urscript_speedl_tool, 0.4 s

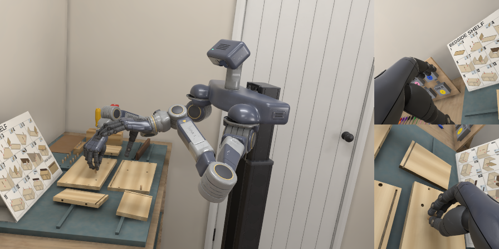R -319 585 1416, -1 100 0, -34 0 -94, 0, tips 15 41 124, 24 54 125, 6 56 125, -10 41 64, -21 39 58. L -207 392 1153, -54 82 -18, 78 57 26, 96, tips 15 12 123, 21 -106 124, 4 -106 125, -13 -107 122, -28 -104 102. Base. Camera 678, 3 25 97, 99 -10 0

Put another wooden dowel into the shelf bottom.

speedl(in_tool([0.222, 0.040, 0.022, -0.01, 0.02, -0.60]), a=5) # right
rq_move(255) # right
set_thumb([0.000, 0.000, 0.000]) # right
set_index([0.000, 0.000, 0.000]) # right
set_middle([0.000, 0.000, 0.000]) # right
set_ring([0.000, 0.000, 0.000]) # right
set_little([0.000, 0.000, 0.000]) # right
speedl(in_tool([-0.001, 0.000, 0.000, 0.00, 0.00, 0.00]), a=5) # left
rq_move(0) # left
set_thumb([0.000, 0.000, 0.000]) # left
set_index([0.000, 0.000, 0.000]) # left
set_middle([0.000, 0.000, 0.000]) # left
set_ring([0.000, 0.000, 0.000]) # left
set_little([0.000, 0.000, 0.000]) # left
set_base([0.000, 0.000, 0.000])
